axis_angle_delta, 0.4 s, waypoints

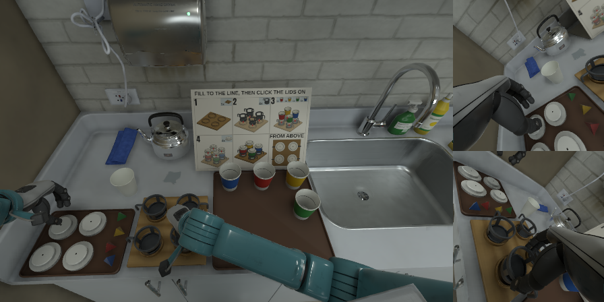R 362 46 87, 0 0 -100, 92 38 0, 66, tips 14 6 125, 24 87 126, 6 86 125. L 447 338 164, 0 0 -100, -100 0 0, 32, tips 15 -23 124, 23 -70 125, 6 -70 125. Base. Head -12 47. Camera 97 -17 676, 67 -14 -73, -21 -98 0

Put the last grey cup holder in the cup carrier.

right position: 0.0 0.0 -0.6; rotation: 0.46 -0.44 0.77 0.2; gripper: 5.1; thumb: 0.0 2.0 -0.1; index: -0.1 -0.9 0.0; middle: 0.0 -1.1 -0.1
left position: 0.0 0.0 0.0; rotation: 0.00 -0.05 1.00 0.7; gripper: 3.2; thumb: 0.0 -0.1 0.0; index: 0.0 0.0 0.0; middle: 0.0 0.0 0.0
base: -0.1 0.1 0.0
head: 0.1 -0.9
